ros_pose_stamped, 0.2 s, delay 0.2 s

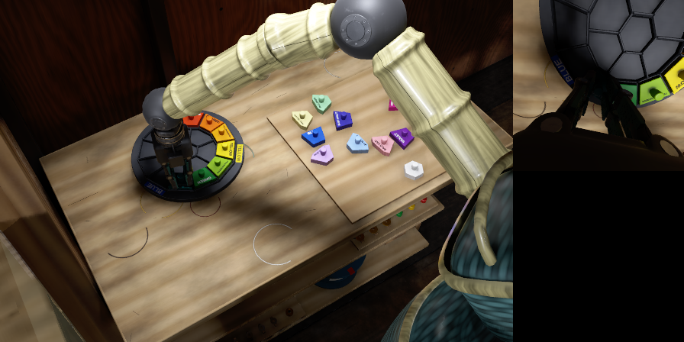R 808 56 53, -1 0 -100, -40 -92 0, 22. Base. Camera 37 391 1188, 47 -34 -81, -63 -78 -4
pose: {position: {x: 0.8078, y: 0.0563, z: 0.0527}, orientation: {x: 0.979, y: -0.206, z: -0.003, w: 0.000}}
gripper: {position: 0.0215}
base: {forward: 0.0000, left: 0.0000, turn_left: 0.000}

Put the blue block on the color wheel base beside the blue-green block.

pose: {position: {x: 0.8068, y: 0.0536, z: 0.0838}, orientation: {x: 0.978, y: -0.210, z: -0.003, w: 0.000}}
gripper: {position: 0.0276}
